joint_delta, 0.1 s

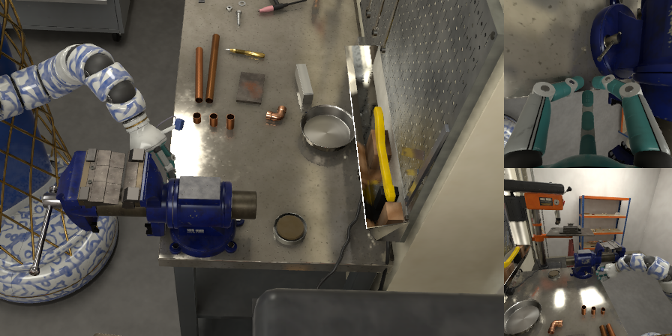R joints -48 10 -24 32 -81 -31 64, 644 161 36, 71 -4 -71, 31 -88 35, 15, tips 0 -15 147, 13 8 147, -14 7 147. Torso joints 487. Camera 1354 -346 1286, -39 44 -81, 70 71 5

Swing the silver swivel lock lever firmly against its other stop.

R500500500500500500500499t500500500i500500501m500500500
